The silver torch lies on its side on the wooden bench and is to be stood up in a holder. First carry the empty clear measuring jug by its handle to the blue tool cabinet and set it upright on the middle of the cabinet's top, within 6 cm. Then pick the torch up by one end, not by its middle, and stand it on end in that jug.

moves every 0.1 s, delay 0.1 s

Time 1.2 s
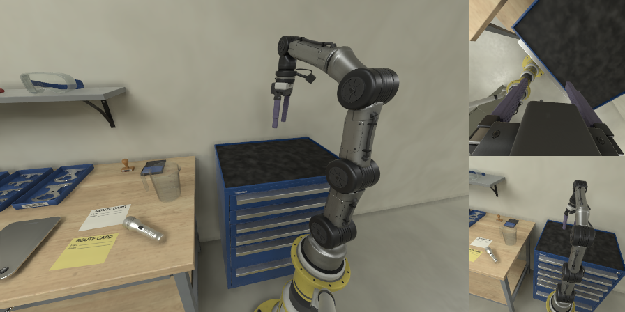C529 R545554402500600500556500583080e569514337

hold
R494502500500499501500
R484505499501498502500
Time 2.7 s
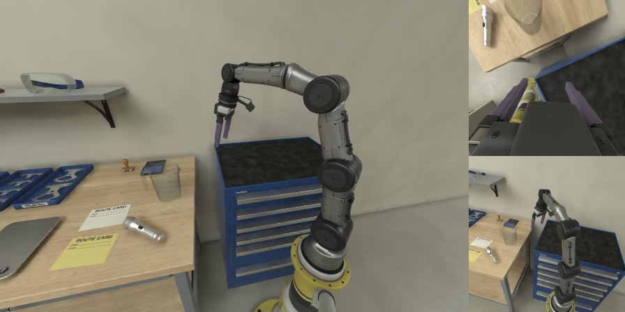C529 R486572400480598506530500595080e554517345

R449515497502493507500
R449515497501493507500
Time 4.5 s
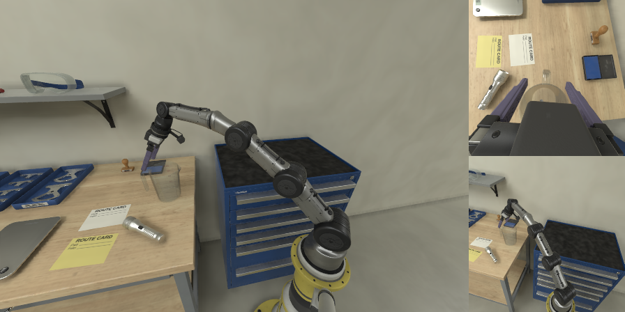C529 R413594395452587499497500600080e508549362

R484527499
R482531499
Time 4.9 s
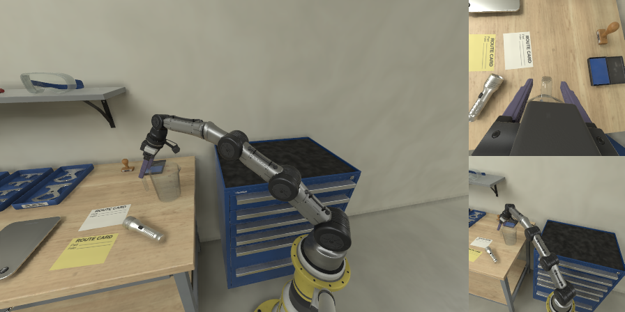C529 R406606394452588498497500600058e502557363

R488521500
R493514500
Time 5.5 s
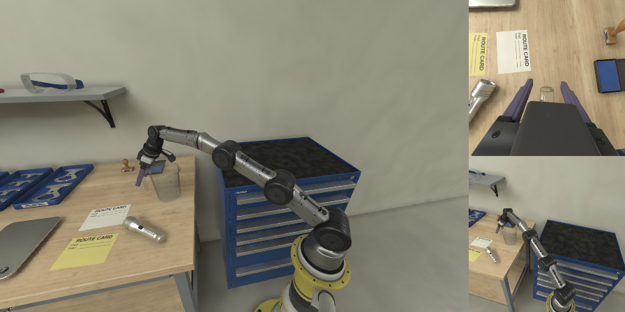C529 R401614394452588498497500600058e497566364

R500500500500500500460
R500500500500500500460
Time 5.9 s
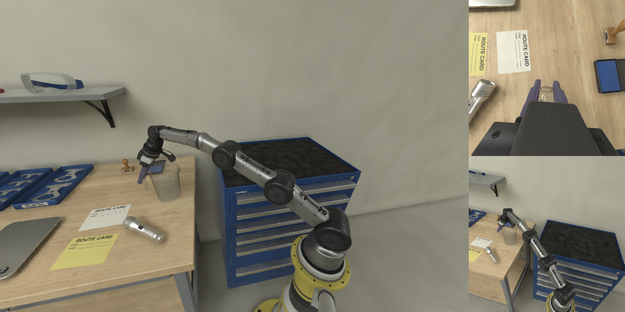C529 R401614394452588498497500600022e497566364

hold
R501499501
R503494502
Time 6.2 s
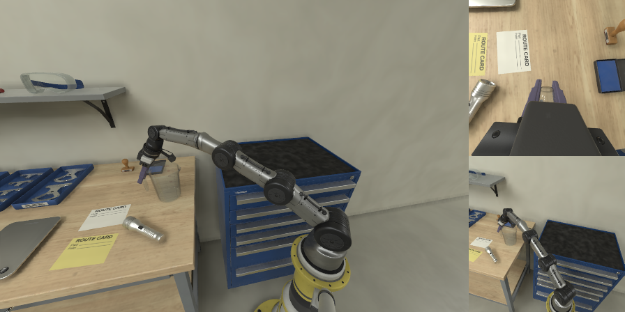C529 R401614394452588498497500600022e497566364

R506487503
R510480503
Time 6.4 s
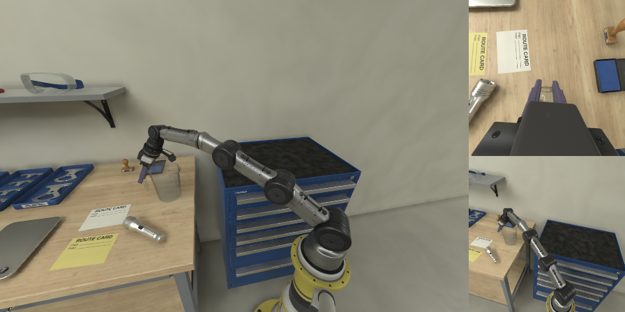C529 R402614395452587498497500600022e498565364

R512476504
R511477504
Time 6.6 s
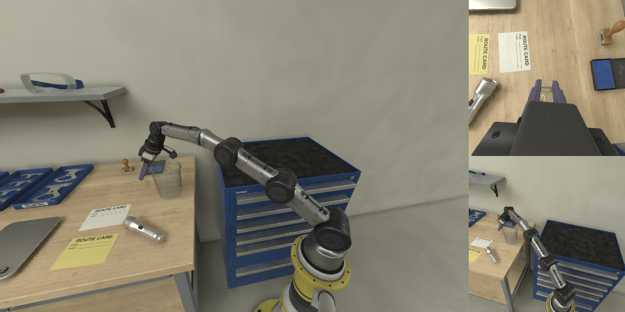C529 R404609395451587498497500600022e499562364

R509482503
R505490502
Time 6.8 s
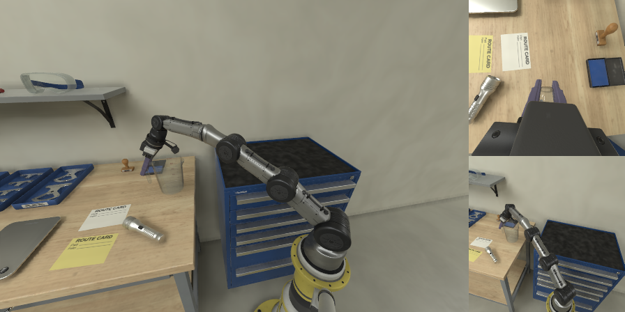C529 R406604396451587498497500600022e501560364

R502496501
hold
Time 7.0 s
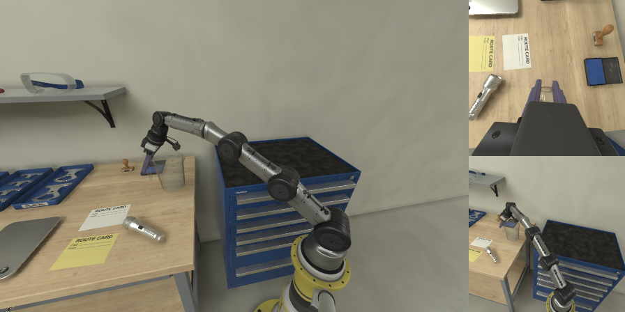C529 R407602397451587498497500600022e502558364

hold
R509496504
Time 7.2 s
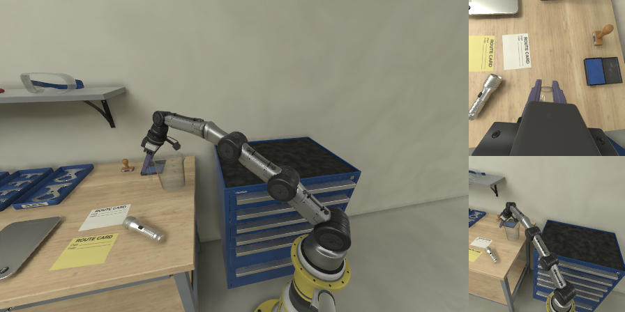C529 R407602397451587498497500600022e502559365

R519490508
R529484513
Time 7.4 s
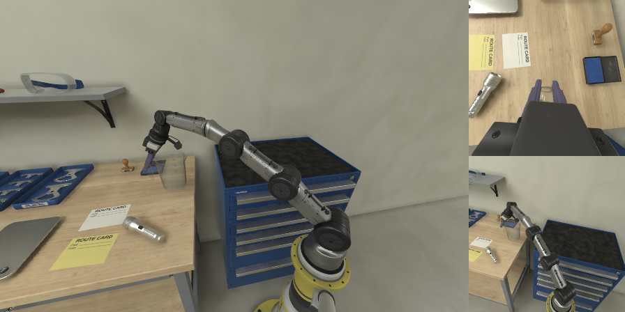C529 R410600398451587498497500600022e503557365

R536482516
R541479519
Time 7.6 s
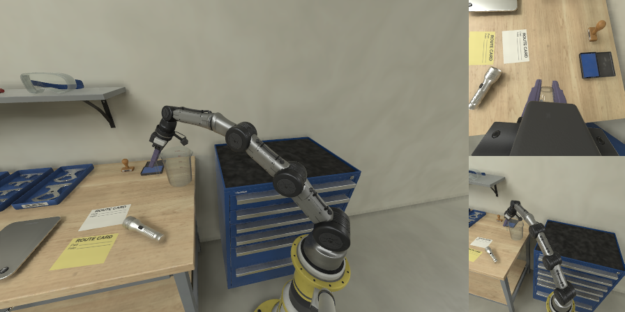C529 R417597401451587498497500600022e508551365

R544479520
R546481521
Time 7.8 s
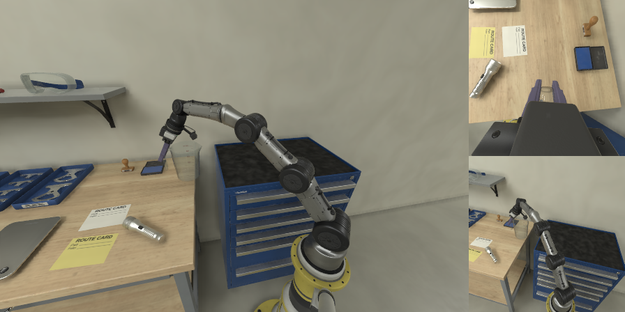C529 R426592406451587499497500600022e515544365

R547484521
R547488521
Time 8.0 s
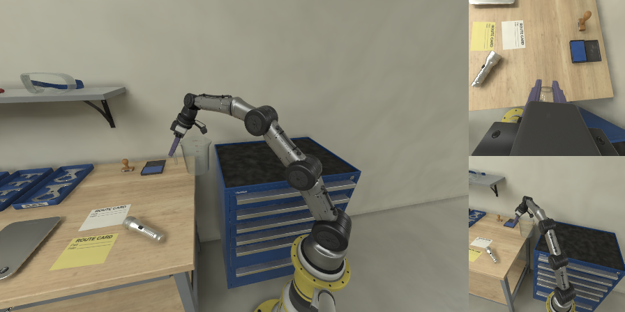C529 R436588411451587498497500600022e522539366

R548492522
R548495522
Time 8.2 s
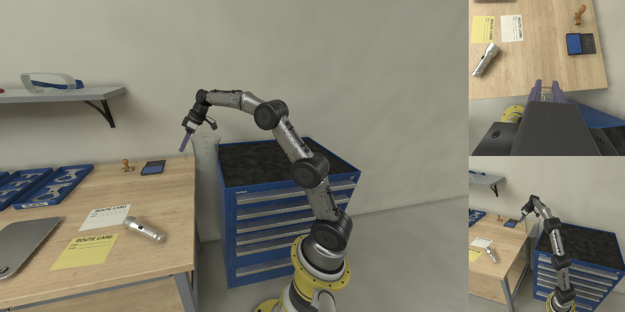C529 R447586415451587498497500600022e529534366

R548498522
R548499523
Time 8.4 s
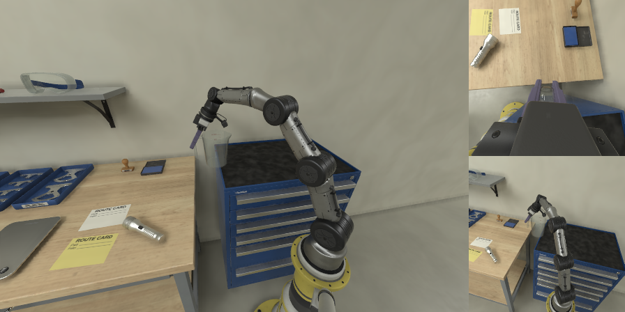C529 R457585420451587498497500600022e536531367

R549499523
R549499522
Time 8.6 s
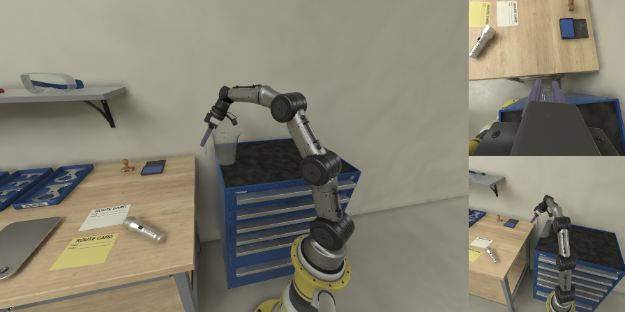C529 R468585425451587498497500600022e541529368

R548499522
R548499523
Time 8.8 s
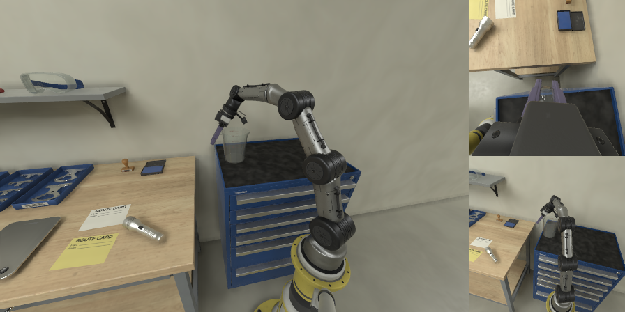C529 R479585430451587498497500600022e546528369

R548500522
R549500522
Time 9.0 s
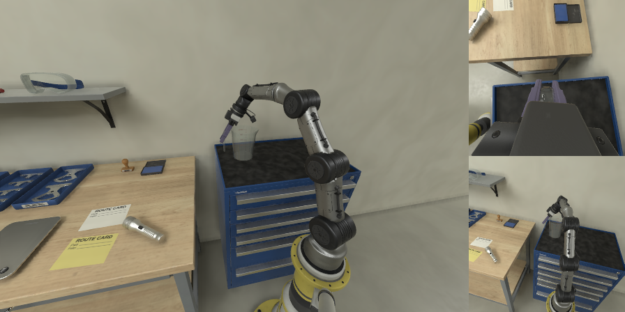C529 R489584435451587498497500600022e551528370

R549500523
R548500523
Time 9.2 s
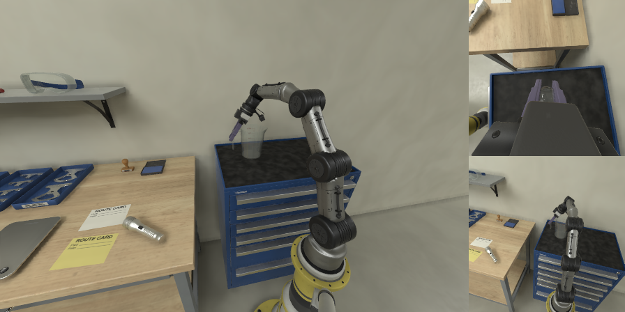C529 R500585440451587498497500600022e555528372

R548501522
R548501522
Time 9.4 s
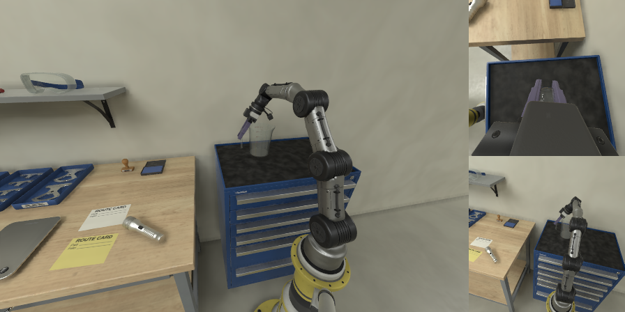C529 R511585445451587498497500600022e559529375

R548502523
R546508521
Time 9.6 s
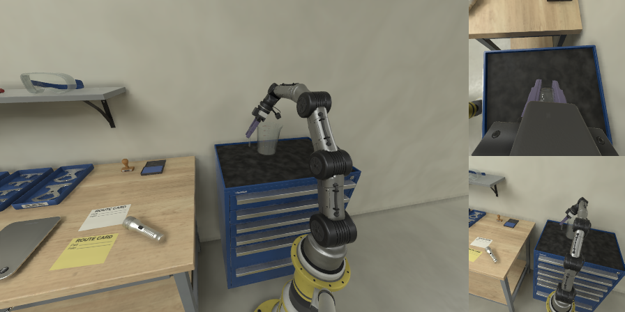C529 R521585450451587498497500600022e563530378

R541514519500500499500
R530520514
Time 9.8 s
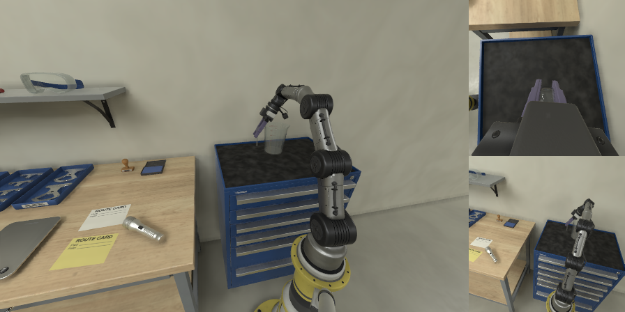C529 R531587455451587498497500600022e567532382

R518524508
R509520504
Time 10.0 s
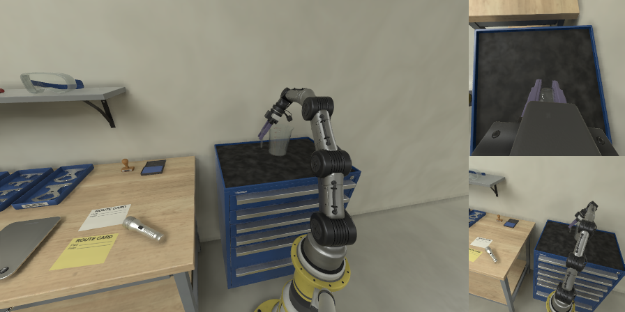C529 R537592458451587498497500600022e570535385

R503514502
R501511501
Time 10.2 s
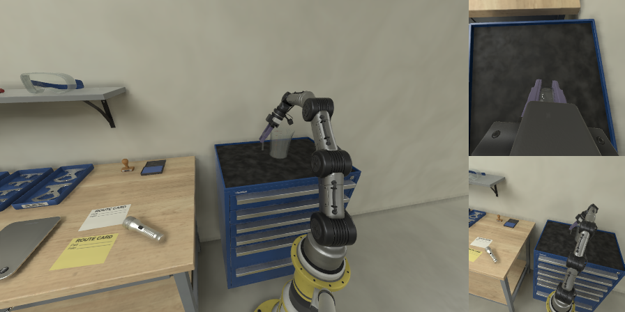C529 R538596458451587498497500600022e571536387

R500510500
hold
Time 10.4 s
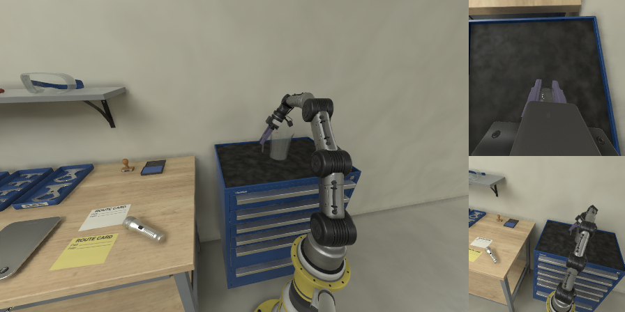C529 R539599459451587498497500600022e571536387

R500501500
hold
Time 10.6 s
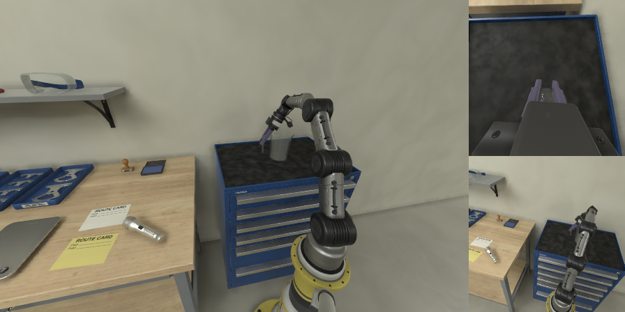C529 R538599458452588498497500600022e571536387

hold
R500501500500500500533
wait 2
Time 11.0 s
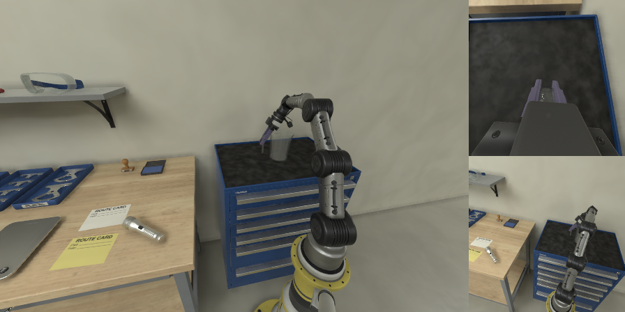C529 R538599458452588498497500600024e571536387

hold
hold
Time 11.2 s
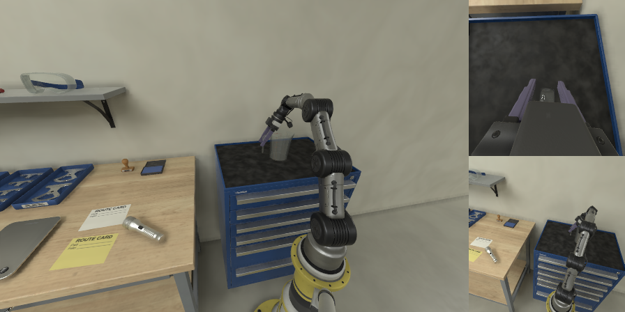C529 R538600458452588498497500600053e571537387

hold
R496498500
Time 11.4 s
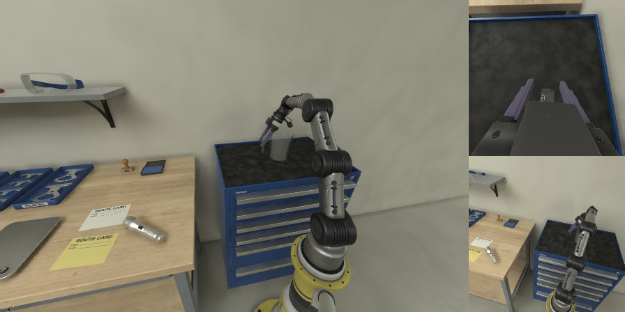C529 R538599458452588498497500600055e571536387

R488494500
R477490497
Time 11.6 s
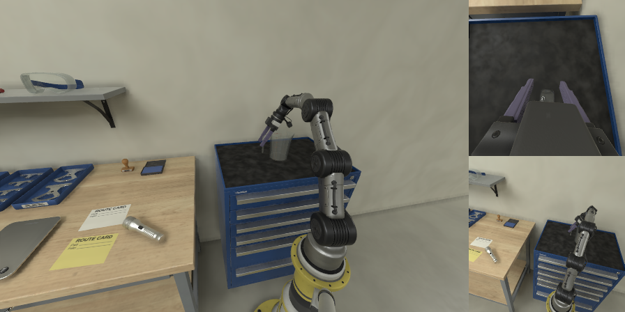C529 R537599458452588498497500600055e571536387

R468488493
R464490484500502500500
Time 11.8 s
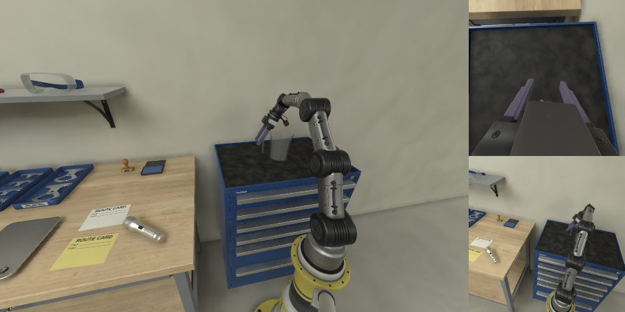C529 R533597458452588498497500600055e568536386

R465496471500503500500
R467501462500504499500
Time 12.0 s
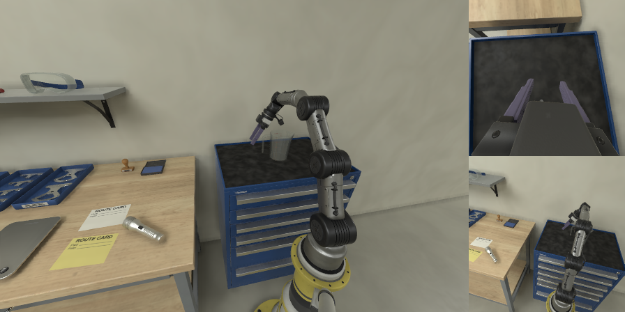C529 R523595453452588499499500600055e565534383

R469503460500504499500
R470503459500504499500
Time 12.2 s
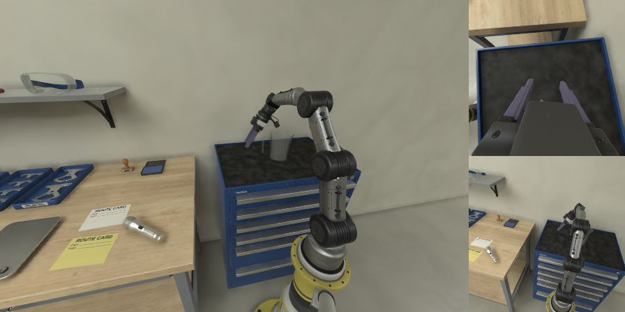C529 R516595444453588501502500600055e562529376

R470503459500504500500
R469504459500504500505
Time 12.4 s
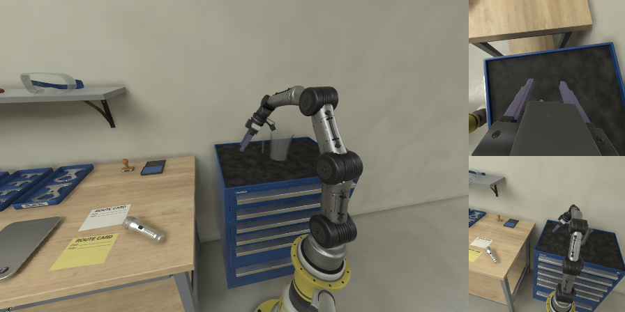C529 R509596435453588503505500600055e561525368

R469504459500505499500
R470504459500504499500
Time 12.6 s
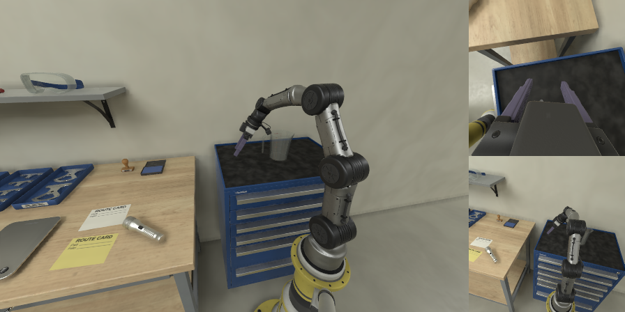C529 R502597426454589504508500600060e559523360

R470504459499504499500
R469505459499504499500
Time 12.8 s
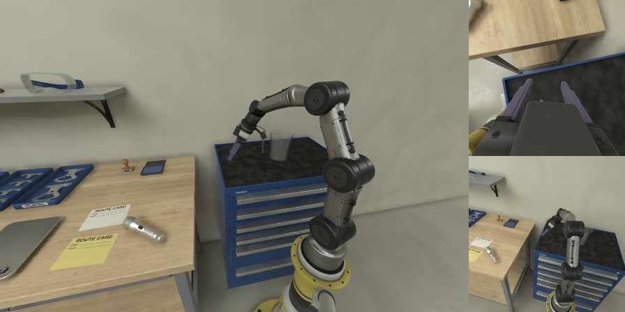C529 R496598417455589506512499599060e559521354

R469504460500504500500
R470504459500504500500
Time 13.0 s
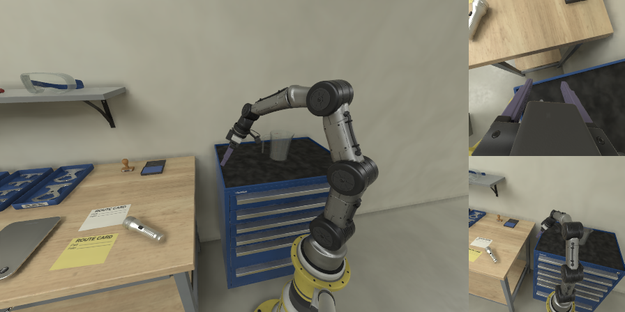C529 R489599408456589507515499599060e558520349

R470505459499504499500
R469505459499504499500
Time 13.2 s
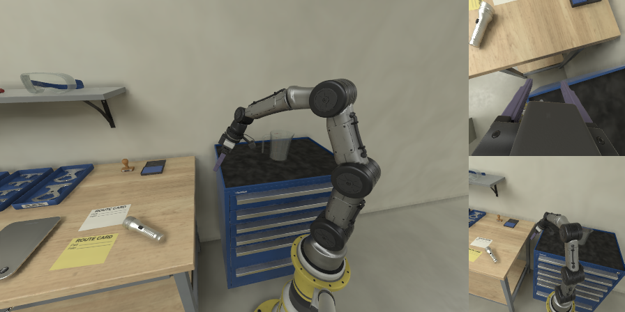C529 R482600399456590509518499598060e557519344

R469505459499504500500
R469505460499505500500
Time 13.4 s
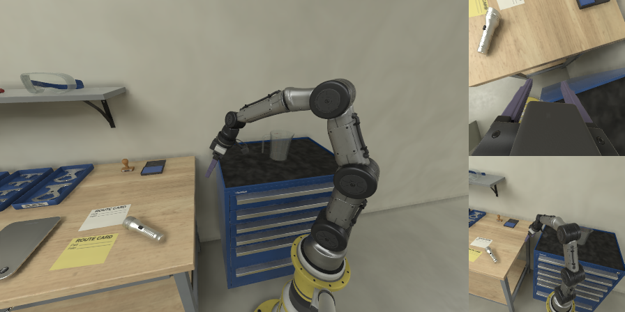C529 R475601390457590510521499598060e556519342

R470506460499505499500
R470506459500504500500
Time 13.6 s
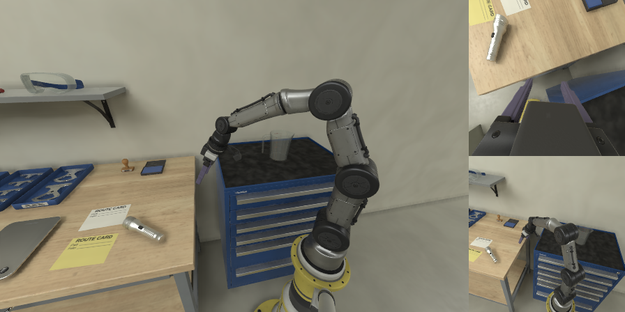C529 R469602381458590511525500597060e554519339

R469507459500504500500
R470508459499504499500
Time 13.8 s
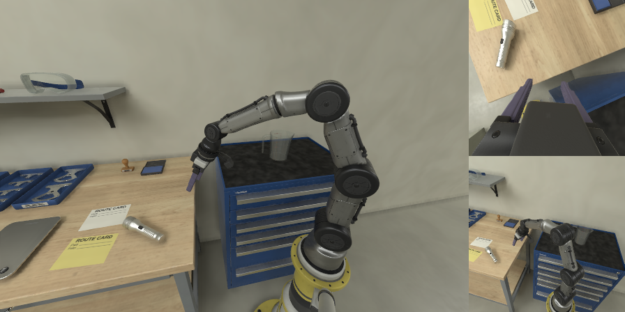C529 R462604372459590513528499596060e551519338

R470509460499504500500
R470513460499505500500
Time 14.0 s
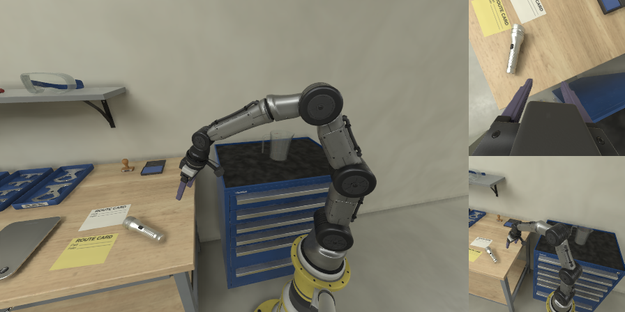C529 R455606363460591514531499595060e546520336

R471516461499504500500
R473518464499504500500
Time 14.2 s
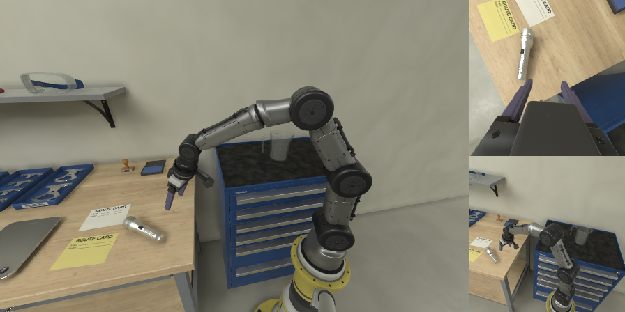C529 R449609354461591515535499594060e541522334

R476519468499504500500
R481517473
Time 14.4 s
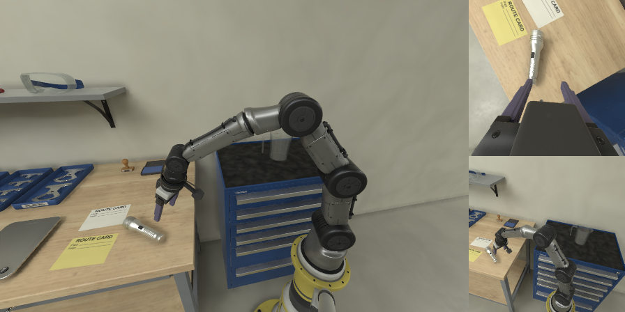C529 R444612348462591516537499593060e535525331

R486513481499501500500
R491508489499501500500
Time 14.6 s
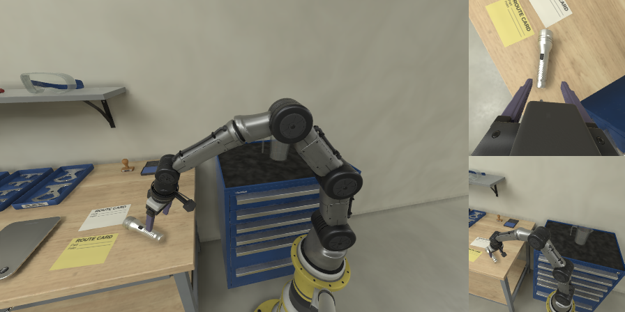C529 R439616341462591516539500592060e530527329

hold
R499500499500500500500
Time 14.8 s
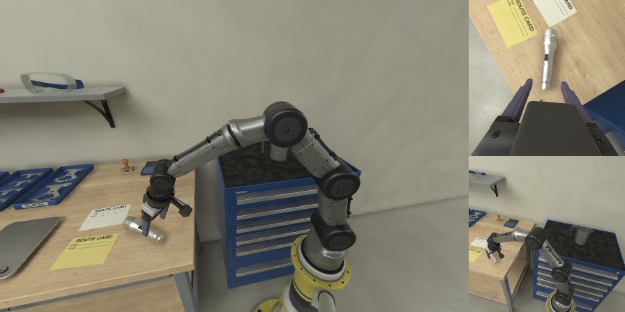C529 R438618339463591516540500592060e527529328

R500500500
hold
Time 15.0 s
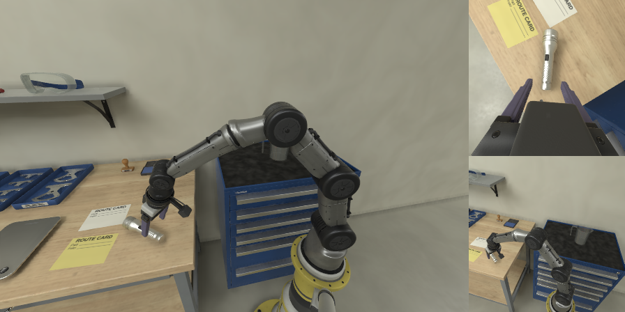C529 R437618339463591516540500592060e527529328

R501505500
R501515500
